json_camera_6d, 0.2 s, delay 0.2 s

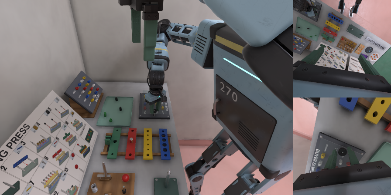R 46 72 895, -2 81 58, -80 34 -50, 33. L -11 -117 351, -3 81 58, 25 57 -78, 110. Base. Camera 632, 2 -81 -58
{"right": {"position": [0.046, 0.072, 0.895], "rotation": [0.605, 0.472, -0.641, -0.796, 0.340, -0.500], "gripper": 0.033}, "left": {"position": [-0.011, -0.117, 0.351], "rotation": [0.968, -0.124, 0.219, 0.250, 0.568, -0.784], "gripper": 0.110}, "base": [0.000, 0.000, 0.000]}

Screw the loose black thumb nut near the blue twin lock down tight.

{"right": {"position": [0.035, 0.028, 0.870], "rotation": [0.664, 0.445, -0.601, -0.747, 0.374, -0.549], "gripper": 0.070}, "left": {"position": [-0.010, -0.117, 0.351], "rotation": [0.968, -0.124, 0.219, 0.250, 0.568, -0.784], "gripper": 0.110}, "base": [0.000, 0.000, 0.000]}
